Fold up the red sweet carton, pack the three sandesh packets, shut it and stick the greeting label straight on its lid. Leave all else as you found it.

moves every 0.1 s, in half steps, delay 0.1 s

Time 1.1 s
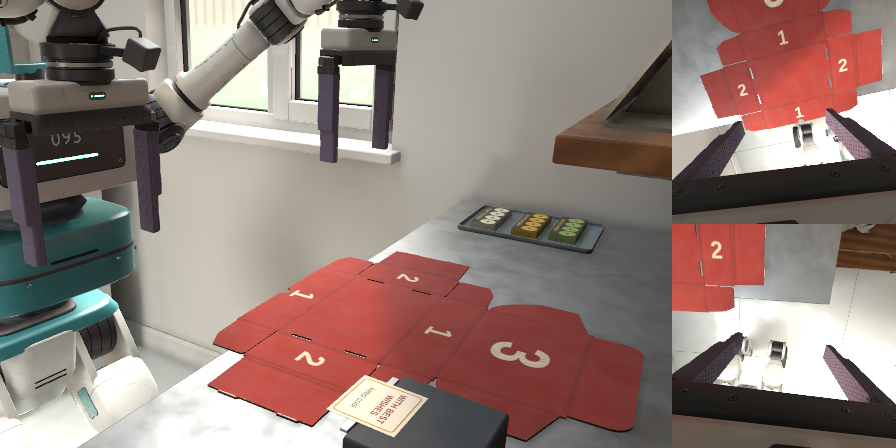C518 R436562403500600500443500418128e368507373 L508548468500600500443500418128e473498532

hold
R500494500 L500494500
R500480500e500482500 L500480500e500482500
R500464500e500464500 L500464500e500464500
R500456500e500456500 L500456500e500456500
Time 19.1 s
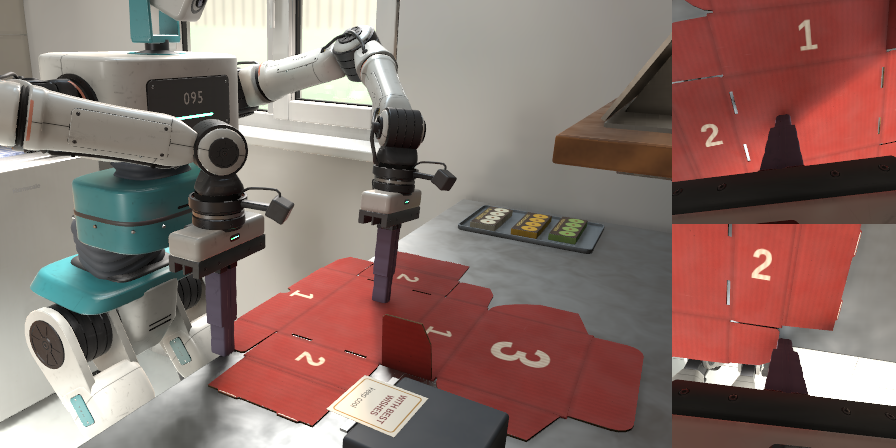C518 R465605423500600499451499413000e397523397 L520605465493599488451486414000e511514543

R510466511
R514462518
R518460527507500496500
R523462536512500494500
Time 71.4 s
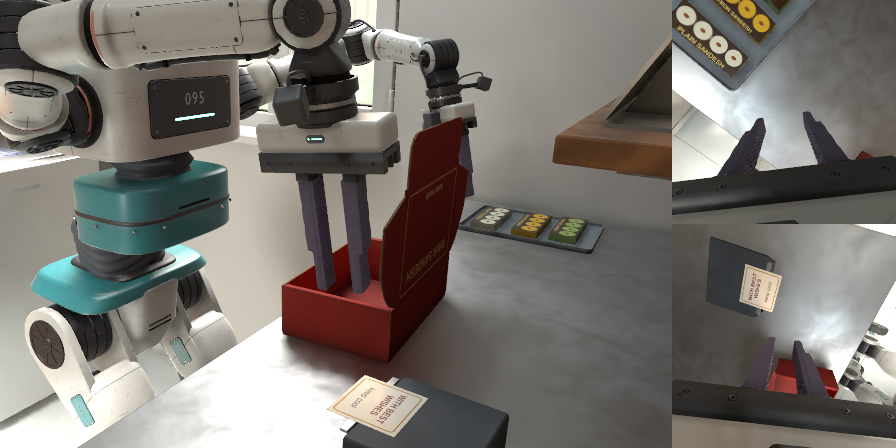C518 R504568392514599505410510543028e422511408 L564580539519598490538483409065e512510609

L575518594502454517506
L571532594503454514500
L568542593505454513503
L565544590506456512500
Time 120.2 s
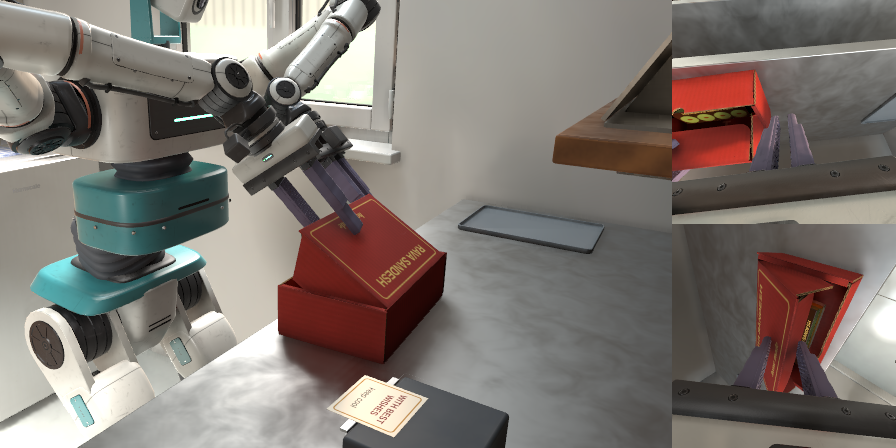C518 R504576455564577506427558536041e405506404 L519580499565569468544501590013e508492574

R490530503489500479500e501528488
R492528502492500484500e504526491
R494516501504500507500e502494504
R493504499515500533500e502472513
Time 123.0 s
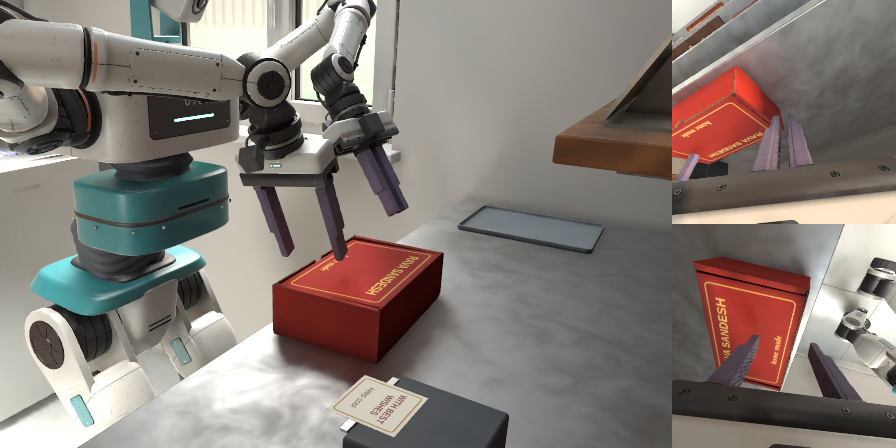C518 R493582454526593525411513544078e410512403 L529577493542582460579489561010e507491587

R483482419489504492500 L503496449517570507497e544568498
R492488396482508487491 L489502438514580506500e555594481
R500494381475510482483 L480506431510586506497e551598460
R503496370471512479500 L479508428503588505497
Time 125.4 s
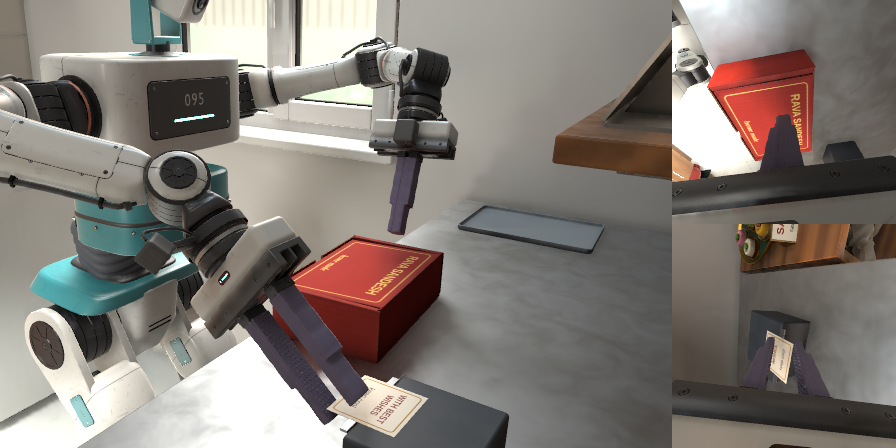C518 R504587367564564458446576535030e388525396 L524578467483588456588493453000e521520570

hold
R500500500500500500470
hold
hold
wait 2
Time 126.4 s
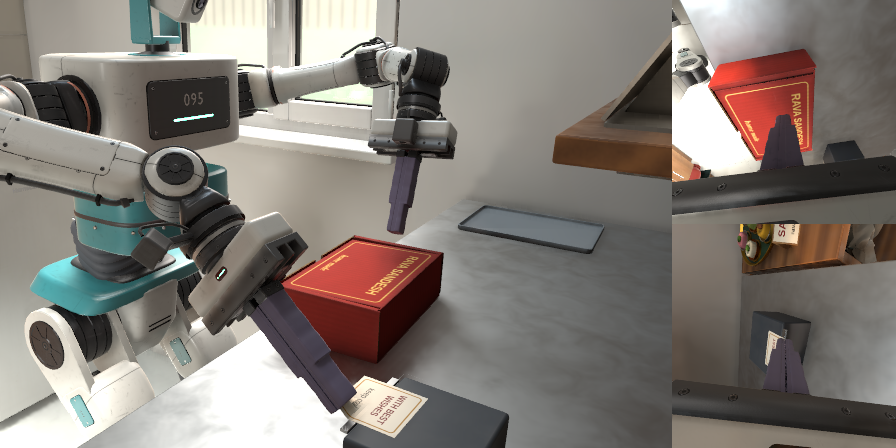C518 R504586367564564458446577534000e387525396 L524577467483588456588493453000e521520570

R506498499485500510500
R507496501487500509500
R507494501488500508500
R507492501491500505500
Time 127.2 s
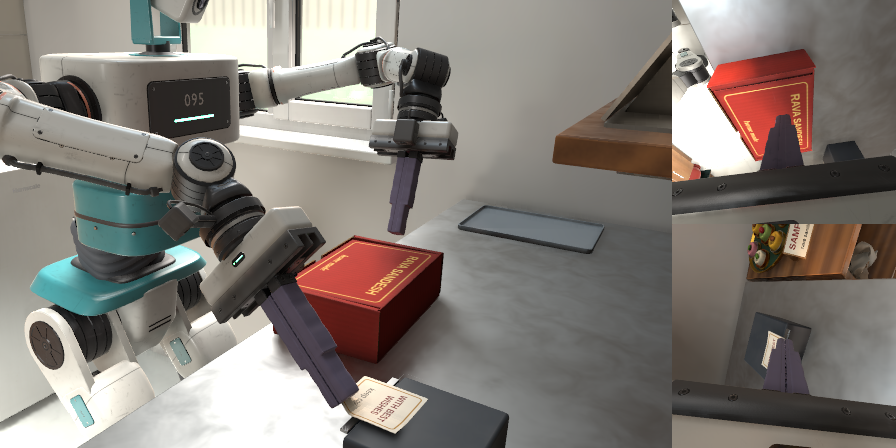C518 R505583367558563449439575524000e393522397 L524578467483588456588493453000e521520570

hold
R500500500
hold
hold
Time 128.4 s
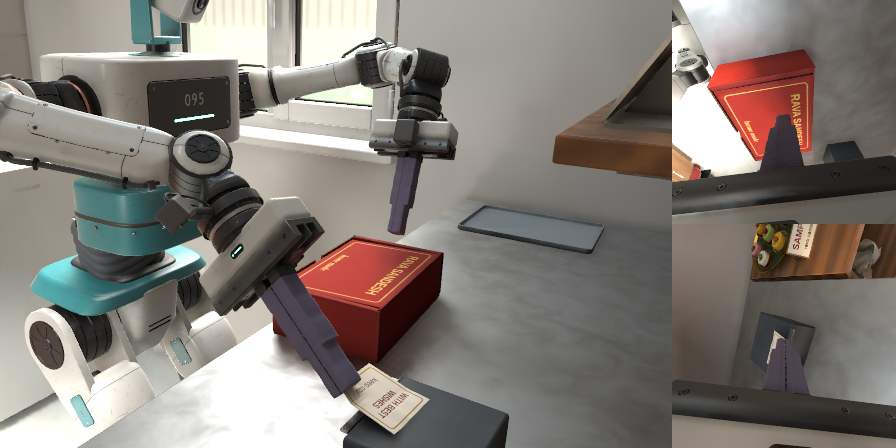C518 R504581368559564450440576526000e392522397 L524578467483588456588494453000e521520570

R489466531517498489500
R494470557513498491500
R500478583510498493500
R506484603505498497500
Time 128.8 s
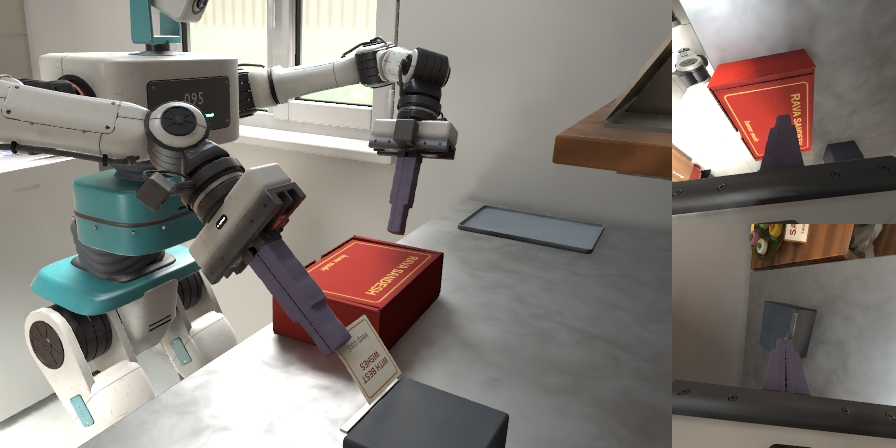C518 R502575380565564459446577534000e385521397 L524578467483588456588494453000e521520570

R509490614502496499500
R510496621e544476507
R510500621500496500500e558470513
R510500621e566472515
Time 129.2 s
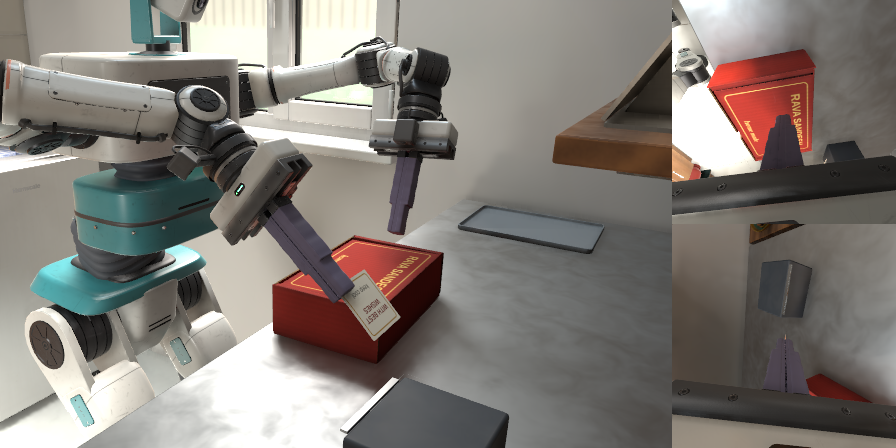C518 R504573403566564460446577533000e391518398 L524578467483588456588494453000e521520570

R510502621500496500500e576474521
R510504621500496500500e584474529
R509504619500496500500e588476536
R508508613501496502500e586482541
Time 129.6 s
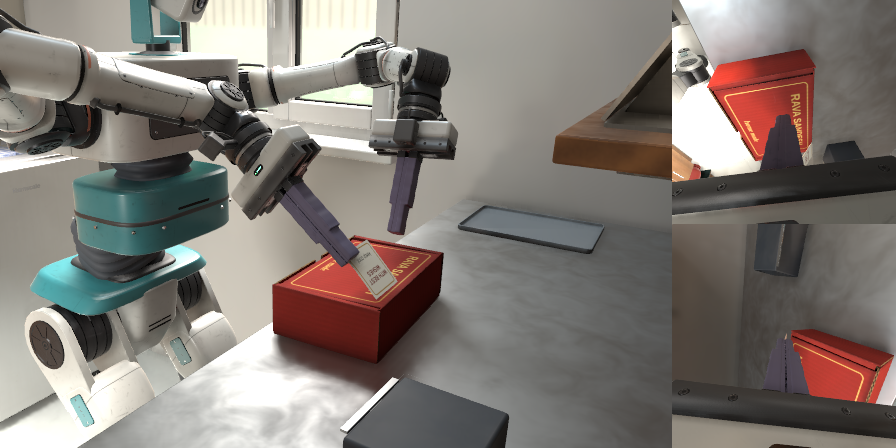C518 R506573429567563462445577531000e407512402 L524578467483588456588494453000e521520570

R507514600502496504500e580488542
R502526573506498508500e560498534
R497536547509498513500e536502522
R493540526511498517500
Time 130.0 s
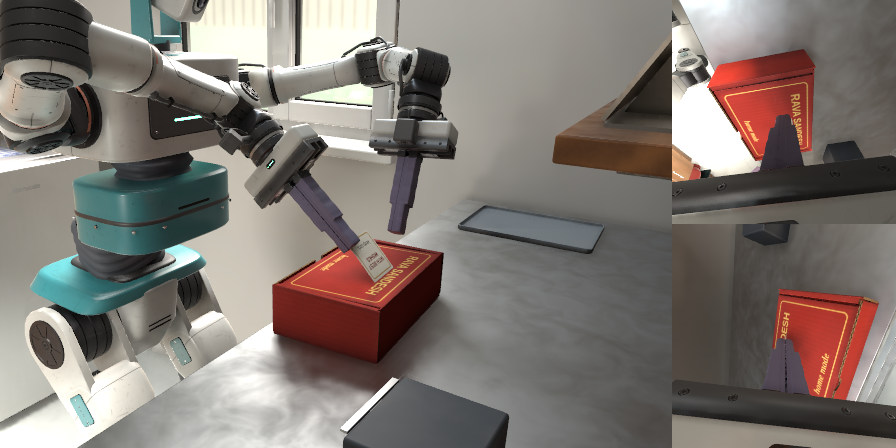C518 R507579449564569465440573533000e426509412 L524578467483588456588494453000e521520570

R490538512511500521500
R493528504510500520500
R496518502508498512500
hold
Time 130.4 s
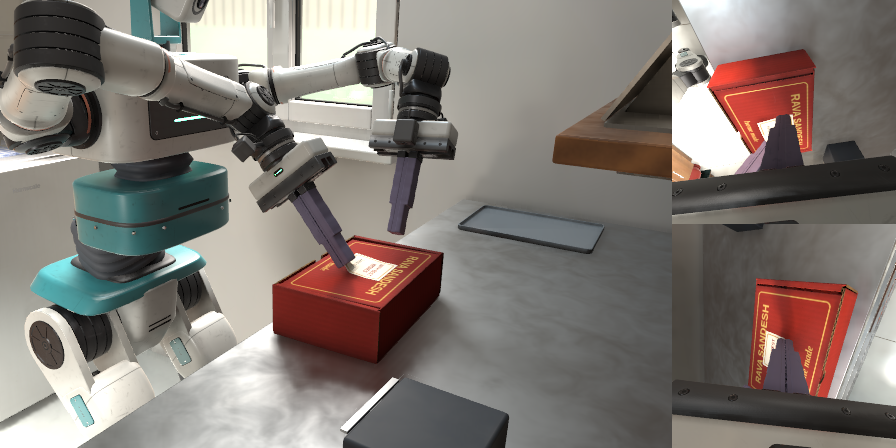C518 R505585451555579471431562537000e427511412 L524578467483588456588494453000e521520570

R500502500501500502500
hold
hold
L495504494501500502500
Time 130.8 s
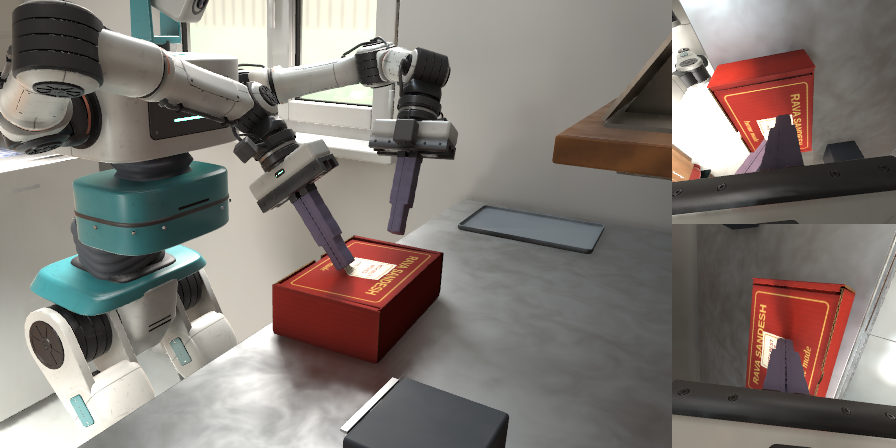C518 R505585451554579471430561537000e427511412 L524578467483588456588493453000e521520570

L489510483502500504500
L481516472504500507500
L475520464505500509500
L474522462505500509500
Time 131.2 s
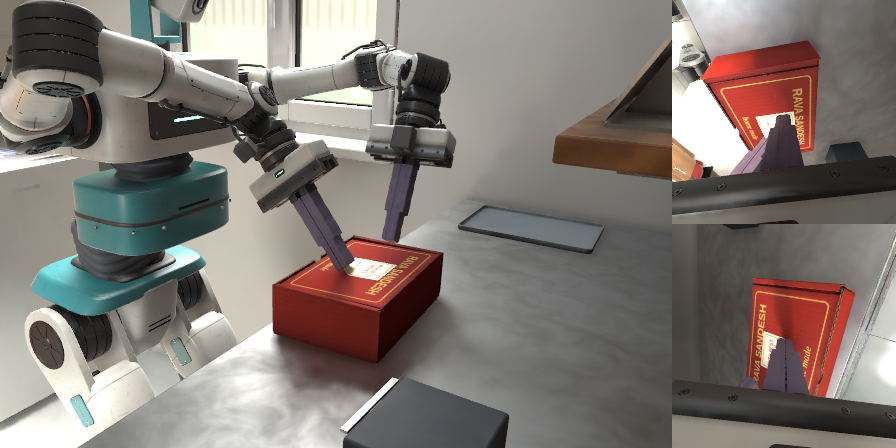C518 R505585451554579471430561537000e427511412 L520581461479588458588499453000e521522563

L476522467504500507500
L484524477503500505500
R500500500 L494524488
L497520495
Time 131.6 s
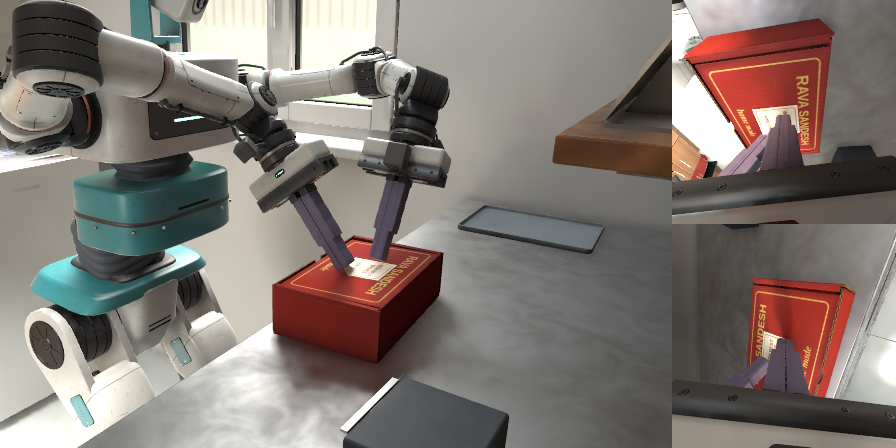C518 R505585451554579471430561537000e427511412 L517586456475588461588504453000e520525557

L500512500499498498500
L500512500493498486500
L500512500488500477500
L500512500491502482500
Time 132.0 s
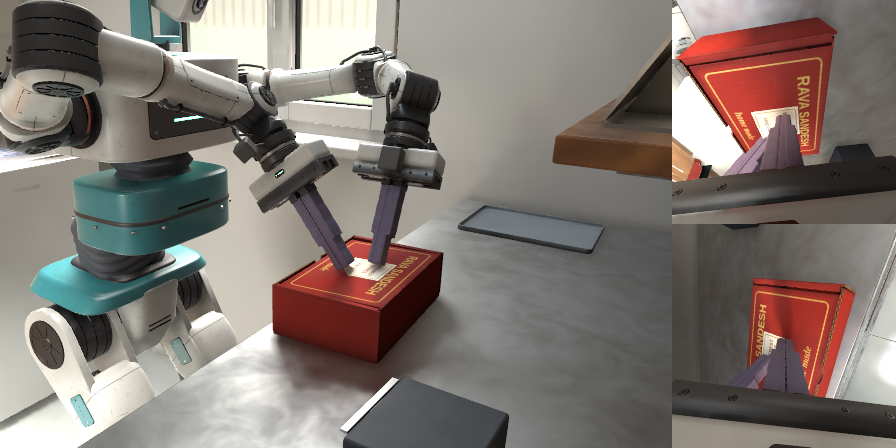C518 R505585451554579471430561537000e427511412 L517586456482588456588495453000e520524559

hold
L500512500
hold
R500500500502500499512
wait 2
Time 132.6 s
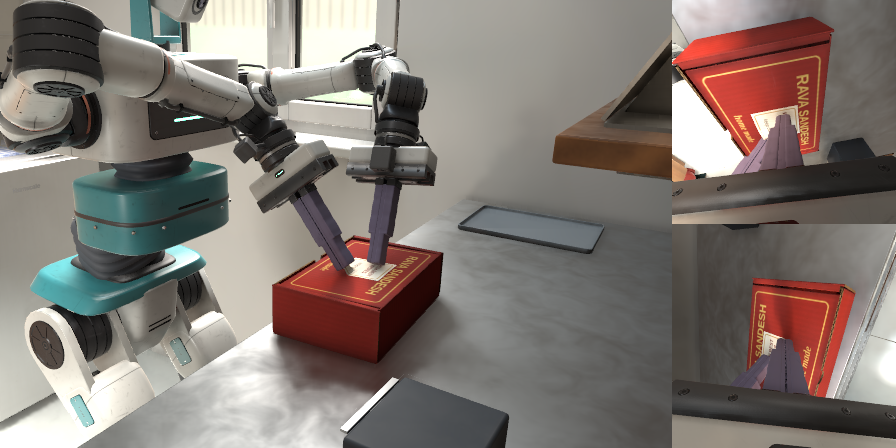C518 R505586451554579471431561537000e427511412 L516586456486588454588490453000e521522562

hold
hold
hold
R498500501
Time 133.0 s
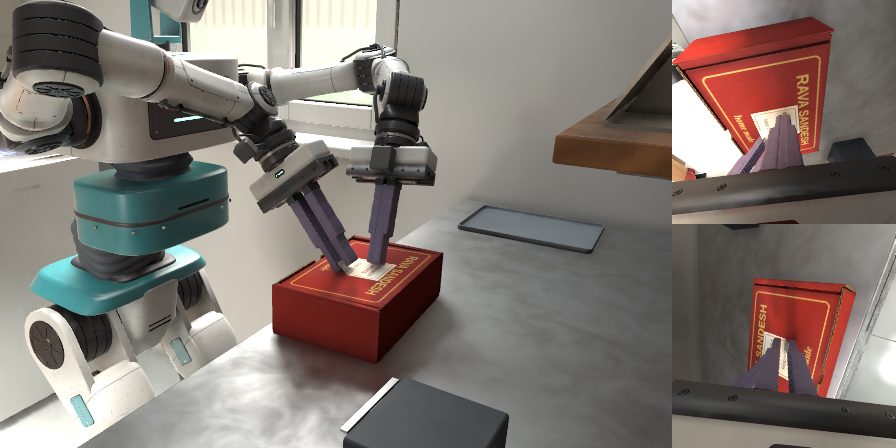C518 R505585451554579471431562538012e427511412 L516586456486588454588490453000e521522562

R493490504
R487480502501500502512 L500510500
R477470490499496503500 L499502498
R466462473498490501513 L497494495
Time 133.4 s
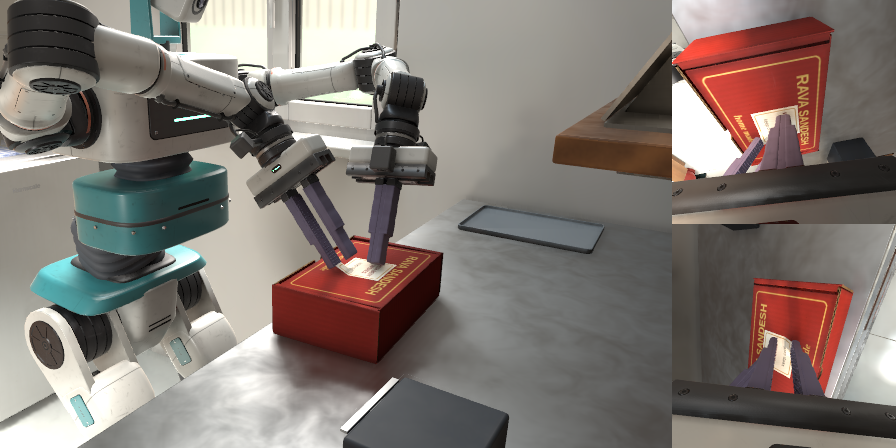C518 R503582452554579472430561537024e424509411 L516586456486588454588490453000e521522562

R452464450500484500500 L489492479
R445468432500480500513 L481496467
R440470423500478500500e355528453 L485508476
R442472426500478500500e355536467 L498518492501498502500
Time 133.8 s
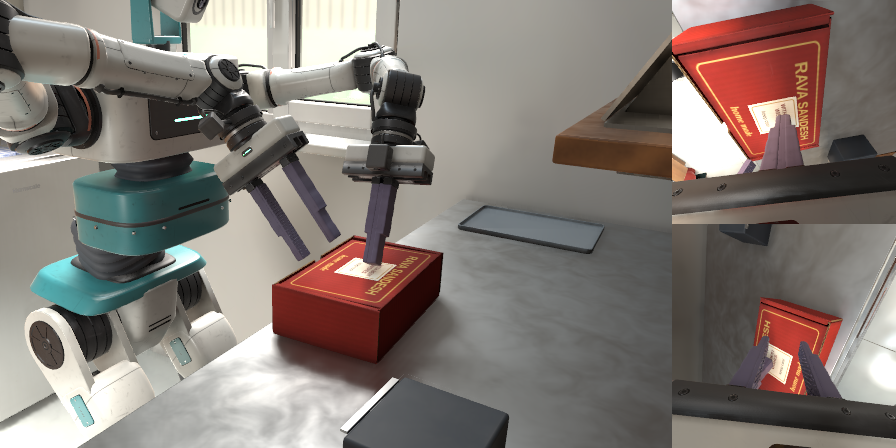C518 R494575442557579477427561529050e405511402 L514585452485588454588490453000e519522558

R455478442500482500500e388538483 L504514500507498514500
R467486458501488502500e425530494 L504510500515500524500
R485494476499494503500 L503502501511500517500
R497498490498498501500 L499492498503500505500
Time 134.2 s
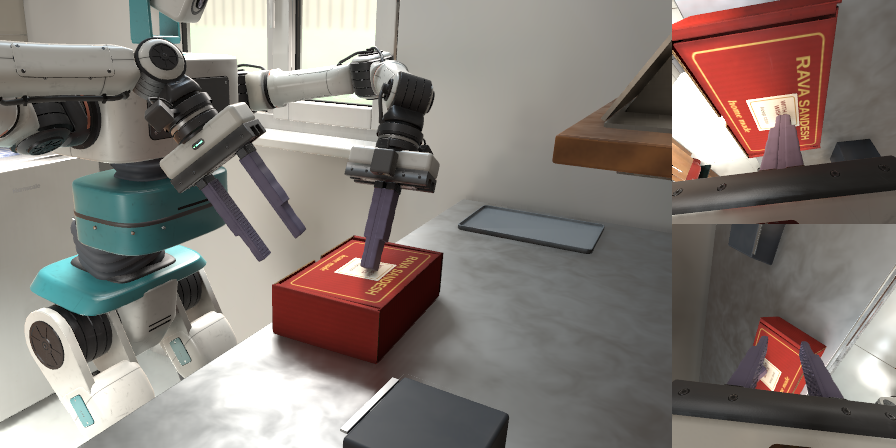C518 R483570429560579486423561519050e380519398 L514586451477588459588501453000e519525553

L490490480
L482496464
L486510473
L497518490499500498500
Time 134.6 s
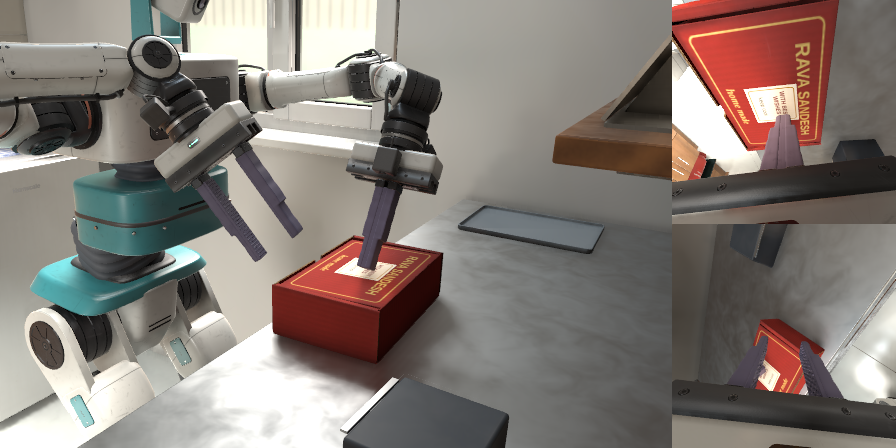C518 R483570428560579486423561518050e379519398 L511585446475588460588504453000e516526547

L503514501493500486500e505484518
L501510502487500475500e508472534
L499502503491500482500
L496494505
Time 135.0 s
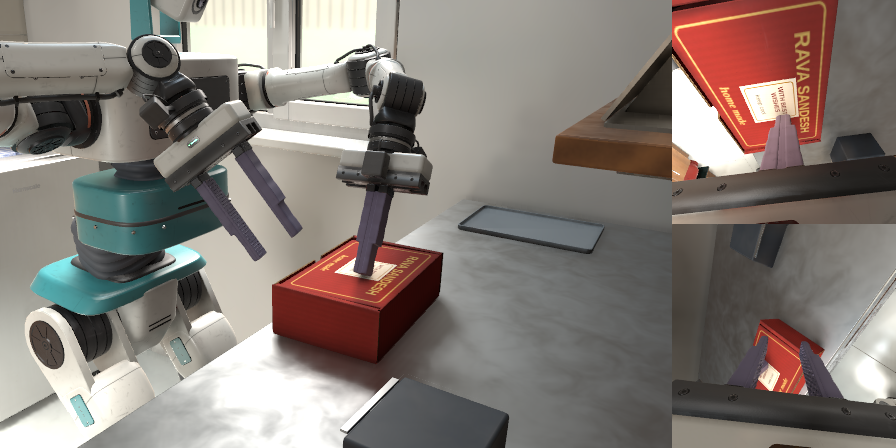C518 R483570428560579486423561518050e379519398 L511586446484588455588492453000e517522551

R500500500 L478492514
L463496519
L472508515
L492518506
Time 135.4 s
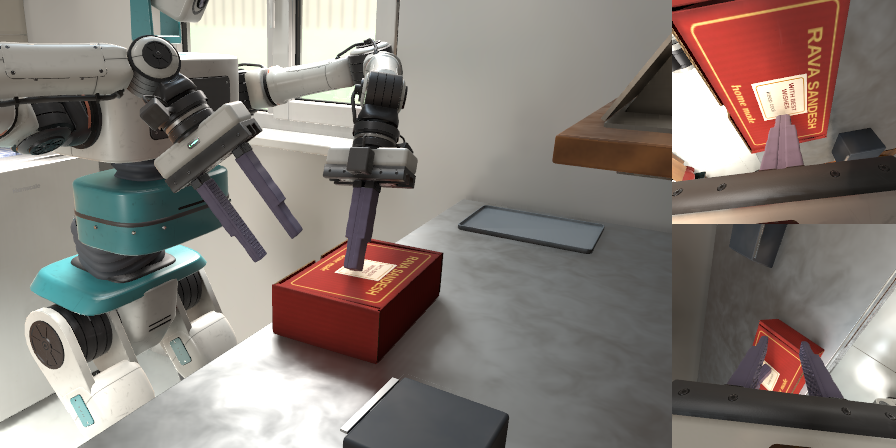C518 R483570428560579486423561518050e379519398 L507585448486588454588490453000e518519554

hold
hold
L500502500
L502494504
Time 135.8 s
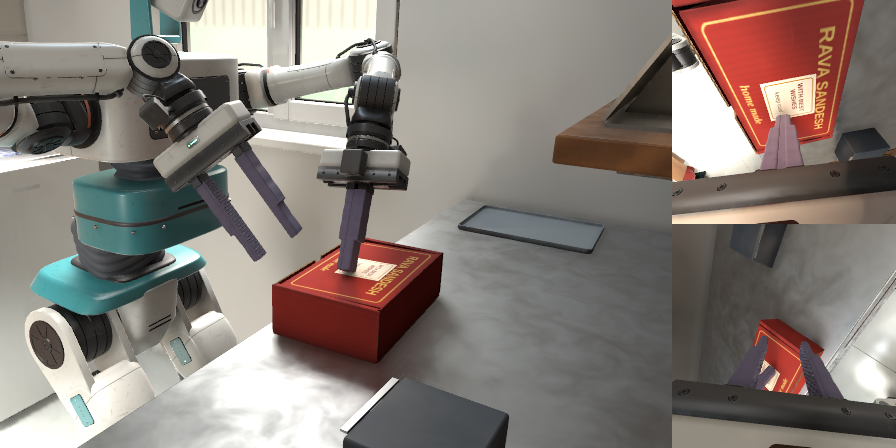C518 R483570428560579486423561518050e379519398 L505586449485587454588490453000e518520555

L510492520
L518494536
L516508528
L506518508
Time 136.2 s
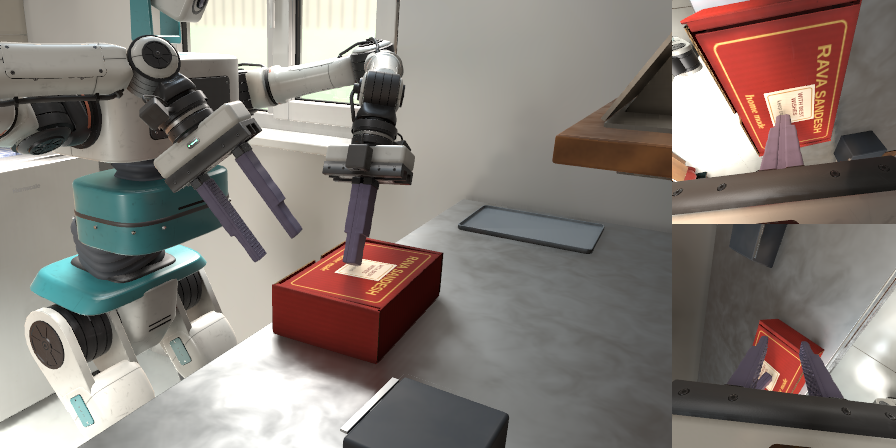C518 R483570428560579486423561518050e379519398 L508585454486588454588490453000e519519559

L500516500
L499510498
L499502498
L501494502
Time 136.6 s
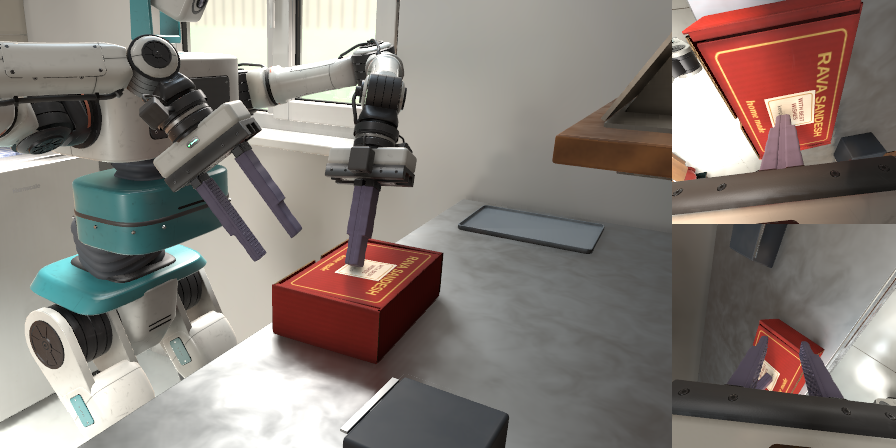C518 R483570428560579486423561518050e379519398 L508586454486588454588490453000e520520560

L509492518
L517494534
L514508527
L505518509
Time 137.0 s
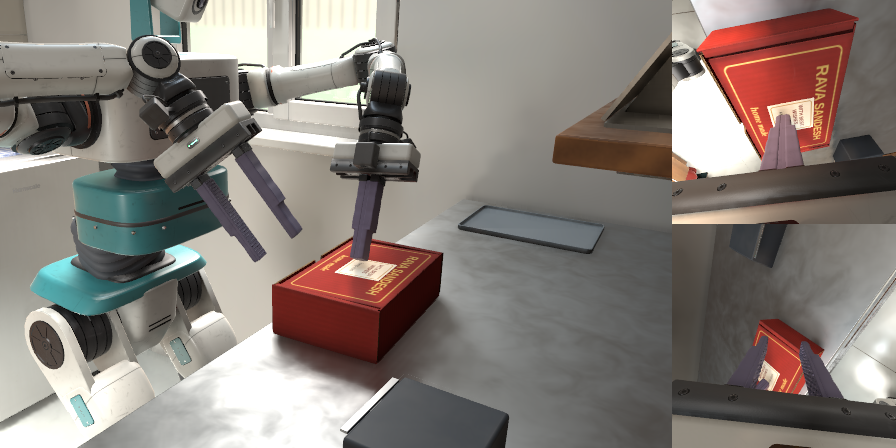C518 R483570428560579486423561518050e379519398 L511585459486588454588490453000e520520564

L500514500
hold
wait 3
R503502496
hold
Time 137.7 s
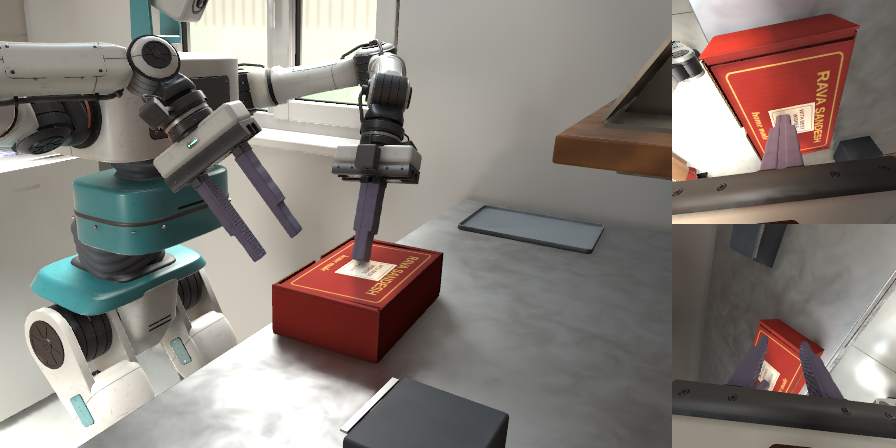C518 R483570428560579486423561518050e379519398 L511586459485587454588490453000e521521565

hold
R502502499
hold
L500510500502500499509
L504500503
L506486508503500501525
